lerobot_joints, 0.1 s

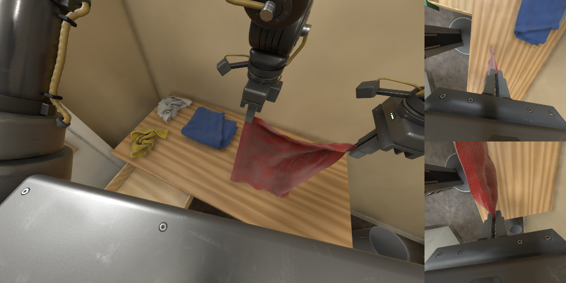R joints 146 45 -119 139 -69 34 104, 357 -288 1243, 0 0 -100, 97 -23 0, 5. L joints 131 -3 -104 102 -64 36 96, 417 -31 1242, 0 0 -100, 97 -23 0, 4. Torso joints 851. Base. Head 12 56. Camera 119 15 1535, 55 12 -83, 21 -98 0
{"right_j1.pos": 145.9, "right_j2.pos": 44.6, "right_j3.pos": -119.4, "right_j4.pos": 139.3, "right_j5.pos": -68.9, "right_j6.pos": 34.1, "right_j7.pos": 104.0, "right_grip.pos": 4, "left_j1.pos": 130.8, "left_j2.pos": -3.1, "left_j3.pos": -104.2, "left_j4.pos": 102.3, "left_j5.pos": -63.9, "left_j6.pos": 36.2, "left_j7.pos": 95.7, "left_grip.pos": 4, "t1.pos": 850.9, "forward.pos": 0.0, "left.pos": 0.0, "turn_left.pos": 0.0, "pan.pos": 12.0, "tilt.pos": 56.1}

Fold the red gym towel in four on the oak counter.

{"right_j1.pos": 143.5, "right_j2.pos": 44.7, "right_j3.pos": -120.0, "right_j4.pos": 139.6, "right_j5.pos": -68.7, "right_j6.pos": 30.8, "right_j7.pos": 104.3, "right_grip.pos": 4, "left_j1.pos": 129.1, "left_j2.pos": -3.5, "left_j3.pos": -105.1, "left_j4.pos": 102.1, "left_j5.pos": -63.5, "left_j6.pos": 34.3, "left_j7.pos": 95.5, "left_grip.pos": 0, "t1.pos": 851.0, "forward.pos": 0.1, "left.pos": 0.0, "turn_left.pos": 0.0, "pan.pos": 12.1, "tilt.pos": 55.9}
